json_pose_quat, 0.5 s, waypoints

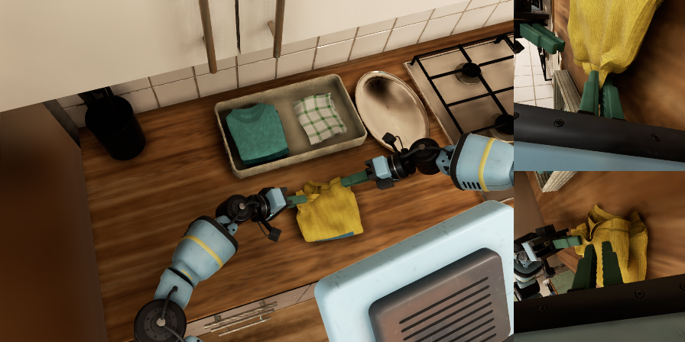R 580 -79 973, 17 80 -57, 2 -58 -81, 9. L 576 49 945, 6 -89 -46, 2 46 -89, 4. Base. Camera 251 277 1944, 40 -13 -91, -29 -96 1
{"right": {"position": [0.580, -0.079, 0.973], "rotation": [0.455, -0.887, 0.030, -0.080], "gripper": 0.009}, "left": {"position": [0.576, 0.049, 0.945], "rotation": [0.028, -0.007, 0.853, -0.521], "gripper": 0.004}, "base": [0.000, 0.000, 0.000]}

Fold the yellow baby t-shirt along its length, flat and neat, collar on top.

{"right": {"position": [0.556, -0.081, 0.963], "rotation": [0.410, -0.905, 0.036, -0.105], "gripper": 0.005}, "left": {"rotation": [0.028, -0.008, 0.853, -0.521], "gripper": 0.002}}
